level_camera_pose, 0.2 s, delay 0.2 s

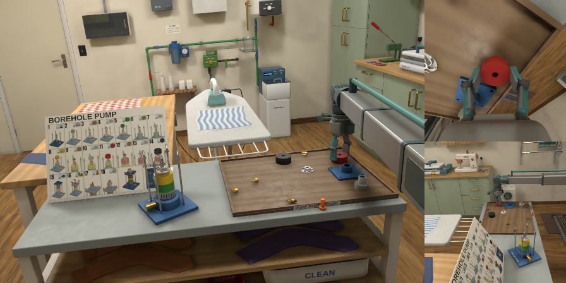R 426 546 1241, 0 100 0, 84 0 54, 56. Camera 581, -3 35 94, 100 8 0
R606637560500600500584500554056

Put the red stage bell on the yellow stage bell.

R606636560500600500584500554052
